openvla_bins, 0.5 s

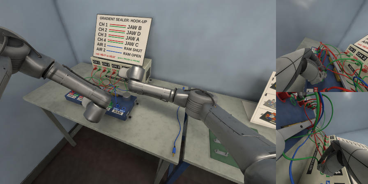R -86 -100 841, 12 13 98, -91 -38 16, 0, tips 17 40 134, 18 62 135, 7 49 66, -11 47 59. L -256 31 718, 18 -14 97, 98 14 -16, 0, tips 17 -40 134, 18 -61 135, 7 -49 68, -11 -47 60. Base. Head 0 41. Camera 586, 0 -75 -66

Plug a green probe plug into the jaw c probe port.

130 128 129 128 128 128 1 129 128 127 128 128 128 128 128 128 128 128 128 130 128 129 128 128 128 0 128 128 128 128 129 127 128 128 128 128 128 128 128 128 128 128 128
